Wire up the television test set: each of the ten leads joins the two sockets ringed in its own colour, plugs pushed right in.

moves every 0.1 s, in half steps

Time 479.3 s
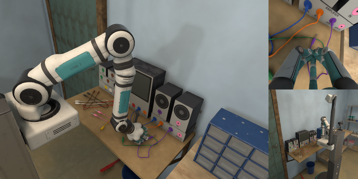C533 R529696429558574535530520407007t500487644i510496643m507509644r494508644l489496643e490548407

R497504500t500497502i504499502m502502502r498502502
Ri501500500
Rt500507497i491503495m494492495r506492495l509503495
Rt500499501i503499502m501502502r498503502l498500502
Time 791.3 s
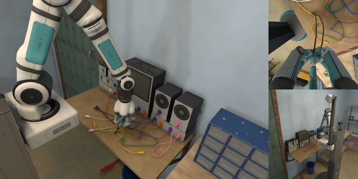C533 R499654414500600500583499444003t500490644i510496643m506508644r495507643l491496643e445508397

R491446537500510500500
R488448539500510500500
R484450541501508501500
R481452543501508501500
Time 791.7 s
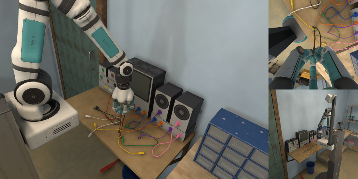C533 R496643424500600500579500438003t500490644i510496643m506508644r495507643l491496643e434505396

R479456545500508500500
R477458545500508500500
R475460546501508501500
R472464546501508501500
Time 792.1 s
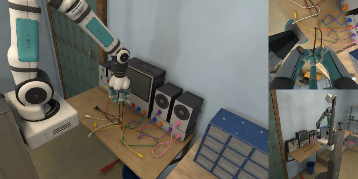C533 R490634434500600499575499433003t500490644i510496643m506508644r495507643l491496643e427503394

R471466548501506501500
R468466547501504501500
R468468547500504500500
R468472545500504500500
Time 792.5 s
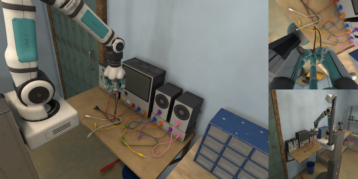C533 R483627445501600499572499431003t500490644i510496643m506508644r495506643l491496643e422502393

R472476538
R480482528
R488488517
R496494507
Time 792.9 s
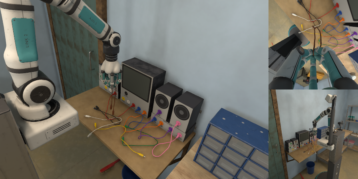C533 R479623451500600499572499430003t500490644i510496643m506508644r495507643l491496643e420502392

hold
R500498497
hold
hold
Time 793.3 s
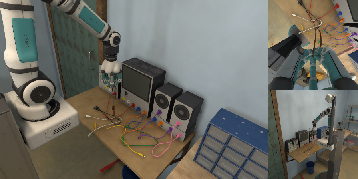C533 R479623451500600499572499430003t500490644i510496643m506508644r495507643l491496643e420502392

hold
hold
hold
hold
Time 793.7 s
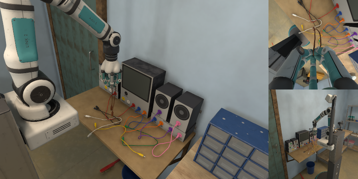C533 R479623451500600499572499430003t500490644i510496643m506508644r495507643l491496643e420502392

hold
hold
hold
hold
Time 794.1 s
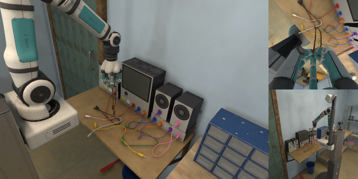C533 R479623451500600499572499430003t500490644i510496643m506508644r495507643l491496643e420502392

hold
hold
hold
hold
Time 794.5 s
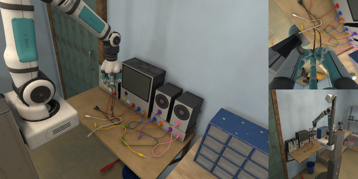C533 R479623451500600499572499430003t500490644i510496643m506508644r495507643l491496643e420502392

hold
hold
hold
hold
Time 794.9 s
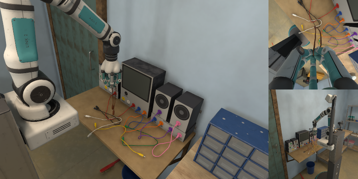C533 R479623451500600499572499430003t500490644i510496643m506508644r495507643l491496643e420502392

hold
hold
hold
hold
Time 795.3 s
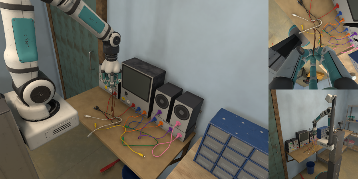C533 R479623451500600499572499430003t500490644i510496643m506508644r495507643l491496643e420502392

hold
hold
hold
hold
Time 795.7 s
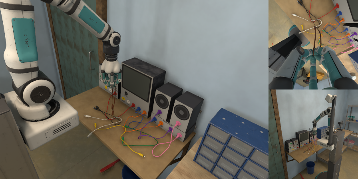C533 R479623451500600499572499430003t500490644i510496643m506508644r495507643l491496643e420502392

hold
hold
hold
hold
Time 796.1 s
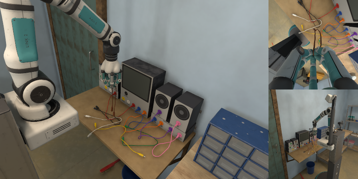C533 R479623451500600499572499430003t500490644i510496643m506508644r495507643l491496643e420502392

hold
hold
hold
R497498503
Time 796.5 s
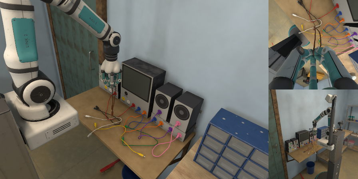C533 R479623451500600499572499430003t500490644i510496643m506508644r495507643l491496643e420502392

R491498511
R480494531503502500500
R468492550
R456490567500502500500
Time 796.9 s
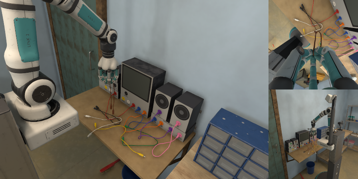C533 R473622460500600500571500430003t500490644i510496643m506508644r495507643l491496643e420502394

R450490578500504500500
R449492582500506500500
R449494582501506501500
R452496583501506501500
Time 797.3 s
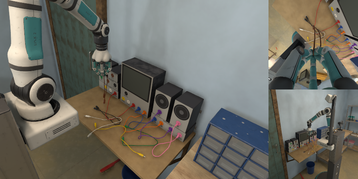C533 R461621479500600499568499427003t500490644i510496643m506508644r495506643l491496643e422503401

R453498581501508501500
R453500581501508501500
R453502581503506500500
R455504583503506500500
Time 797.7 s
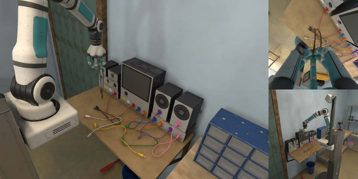C533 R451621498501600499564499423003t500490644i510496643m506508644r495506643l491496643e424506413

R455506583501508501500
R455510583501508501500
R455512583503508500500
R453514581503508500500
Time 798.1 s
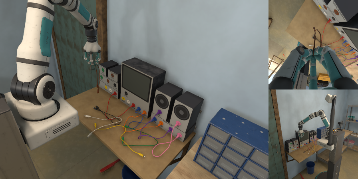C533 R440624517500600500559499419003t500490644i510496643m506508644r495506643l491496643e423512427

R455518580501506501500
R456522578501504501500
R458524574503504500500
R463520560501504499500
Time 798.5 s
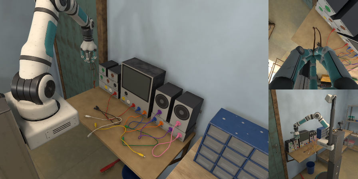C533 R430630535500600500556499417003t500490644i510496643m506508644r495506643l491496643e421521442

R472516543
R484510524
R493504510
R499498501
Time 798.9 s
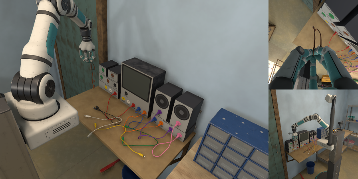C533 R427632541500600499555499417003t500490644i510496643m506508644r495506643l491496643e420526448

R500498497501500501500
R500498497
hold
hold
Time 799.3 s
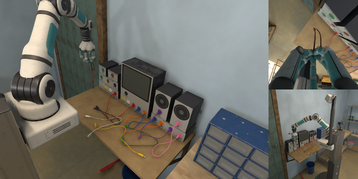C533 R427632541500600500555500417003t500490644i510496643m506508644r495506643l491496643e420526448

hold
hold
hold
hold
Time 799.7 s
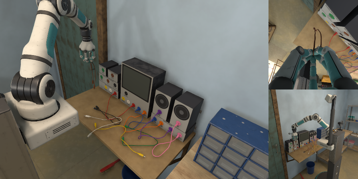C533 R427632541500600500555500417003t500490644i510496643m506508644r495506643l491496643e420526448

R501496496
hold
hold
R499496496
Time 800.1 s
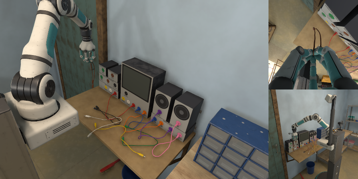C533 R427632541500600500555500417003t500490644i510496643m506508644r495506643l491496643e420526448

hold
hold
hold
hold
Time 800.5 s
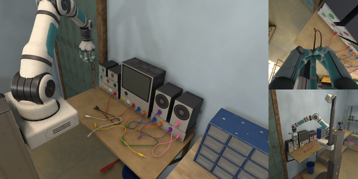C533 R427632540500600500555500417003t500490644i510496643m506508644r495506643l491496643e420526448

hold
hold
hold
hold
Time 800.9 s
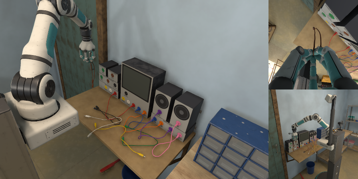C533 R427632540500600500555500417003t500490644i510496643m506508644r495506643l491496643e420526448

hold
hold
hold
hold
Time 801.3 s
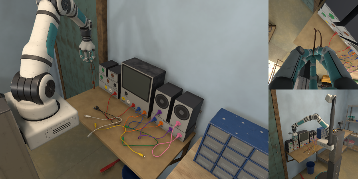C533 R427632540500600500555500417003t500490644i510496643m506508644r495506643l491496643e420526448

hold
hold
hold
hold
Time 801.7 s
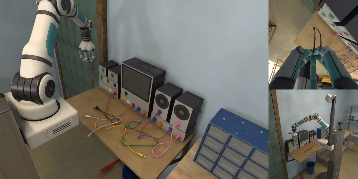C533 R427632540500600500555500417003t500490644i510496643m506508644r495506643l491496643e420526448

hold
hold
hold
hold
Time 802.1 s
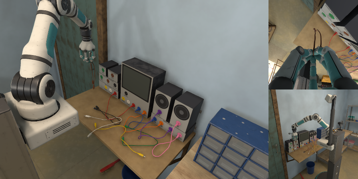C533 R427632540500600500555500417003t500490644i510496643m506508644r495506643l491496643e420526448

hold
hold
hold
hold
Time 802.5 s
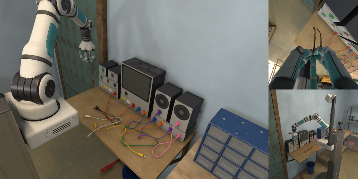C533 R427632540500600500555500417003t500490644i510496643m506508644r495506643l491496643e420526448

hold
hold
hold
hold
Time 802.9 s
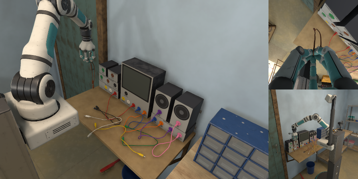C533 R427632540500600500555500417003t500490644i510496643m506508644r495506643l491496643e420526448

hold
hold
hold
hold
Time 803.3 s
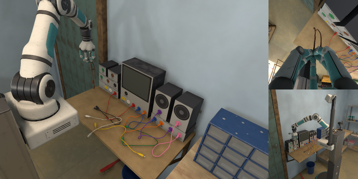C533 R427632540500600500555500417003t500490644i510496643m506508644r495506643l491496643e420526448

hold
hold
hold
hold
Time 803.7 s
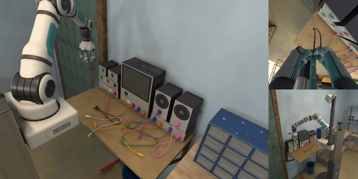C533 R427632540500600500555500417003t500490644i510496643m506508644r495506643l491496643e420526448

hold
hold
hold
hold
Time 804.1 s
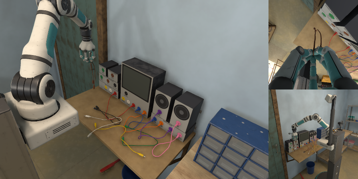C533 R427632540500600500555500417003t500490644i510496643m506508644r495506643l491496643e420526448

hold
hold
hold
hold
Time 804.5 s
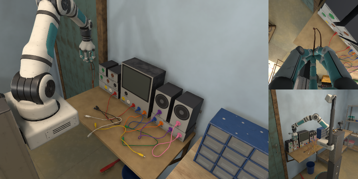C533 R427632540500600500555500417003t500490644i510496643m506508644r495506643l491496643e420526448

hold
hold
hold
hold
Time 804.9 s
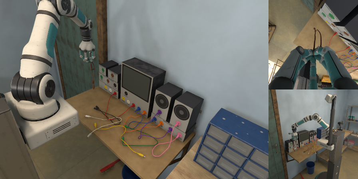C533 R427632540500600500555500417003t500490644i510496643m506508644r495506643l491496643e420526448

hold
hold
hold
hold
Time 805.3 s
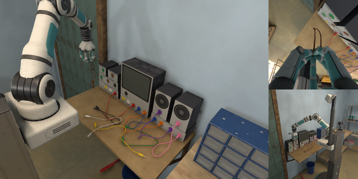C533 R427632540500600500555500417003t500490644i510496643m506508644r495506643l491496643e420526448

hold
hold
hold
hold
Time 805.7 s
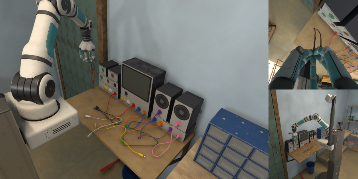C533 R427632540500600500555500417003t500490644i510496643m506508644r495506643l491496643e420526448

hold
hold
hold
hold
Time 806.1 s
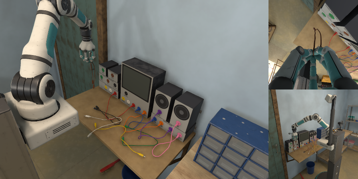C533 R427632540500600500555500417003t500490644i510496643m506508644r495506643l491496643e420526448

hold
hold
hold
hold
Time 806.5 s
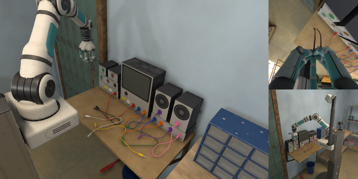C533 R427632540500600500555500417003t500490644i510496643m506508644r495506643l491496643e420526448

hold
hold
hold
hold
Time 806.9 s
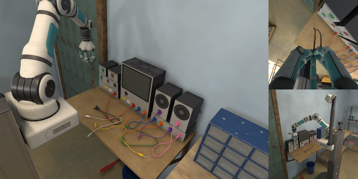C533 R427632540500600500555500417003t500490644i510496643m506508644r495506643l491496643e420526448

hold
hold
hold
hold
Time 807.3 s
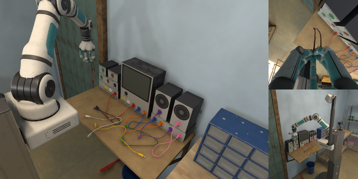C533 R427632540500600500555500417003t500490644i510496643m506508644r495506643l491496643e420526448

hold
hold
hold
hold
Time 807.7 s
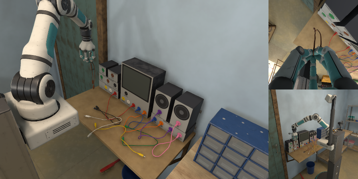C533 R427632540500600500555500417003t500490644i510496643m506508644r495506643l491496643e420526448

hold
hold
hold
hold
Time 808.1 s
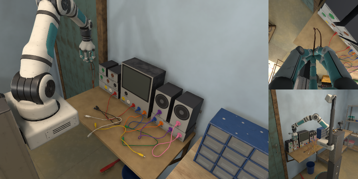C533 R427632540500600500555500417003t500490644i510496643m506508644r495506643l491496643e420526448

hold
hold
hold
hold
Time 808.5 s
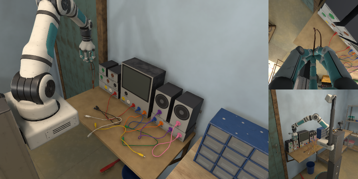C533 R427632540500600500555500417003t500490644i510496643m506508644r495506643l491496643e420526448

hold
hold
R500502500
R500506506
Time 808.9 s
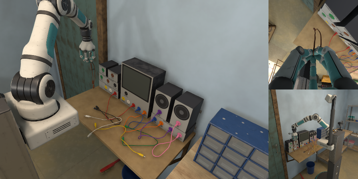C533 R427632541500600500555500417003t500490644i510496643m506508644r495506643l491496643e420526448

R500518517
R497530523
R486544508500502500500
R475550488501504499500
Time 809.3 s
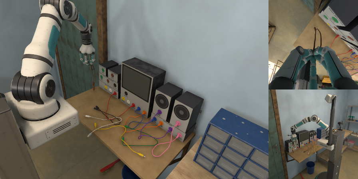C533 R425641544500600499554499416003t500490644i510496643m506508644r495506643l491496643e419531453

R468548470501504499500
R467544460
R471544456501504501500
R471546456501506501500
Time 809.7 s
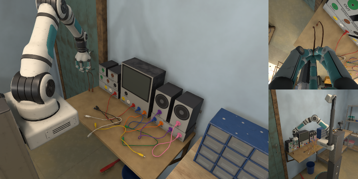C533 R418652536500600500552500414003t500490644i510496643m506508644r495506643l491496643e417530452

R471546456
R473548454500504500500
R475548454500504500500
R475548454500504500500
